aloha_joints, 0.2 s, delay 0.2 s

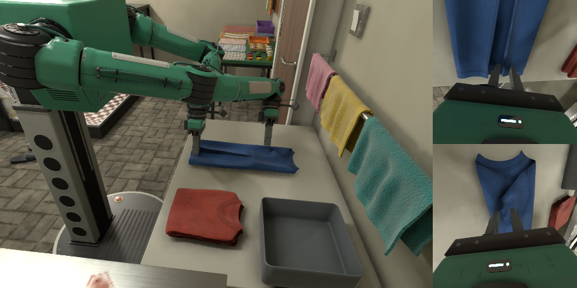R joints 75 -21 -98 28 -115 103 -129, 669 60 42, -2 -55 -84, 0 -84 55, 26. L joints 67 28 -95 119 63 -70 93, 407 -7 28, 0 -28 -96, 0 -96 28, 22. Torso joints 628. Base. Camera 547 -779 571, -7 83 -55, 99 10 3
[1.165, 0.484, -1.664, 2.076, 1.094, -1.225, 1.627, 0.20, 1.307, -0.358, -1.717, 0.497, -1.999, 1.792, -2.249, 0.23, 0.628, 0.000, 0.000, 0.000]

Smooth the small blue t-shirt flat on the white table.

[1.237, 0.403, -1.707, 2.046, 1.159, -1.442, 1.682, 0.20, 1.345, -0.203, -1.605, 0.776, -1.927, 1.734, -2.142, 0.23, 0.628, 0.000, 0.000, 0.000]
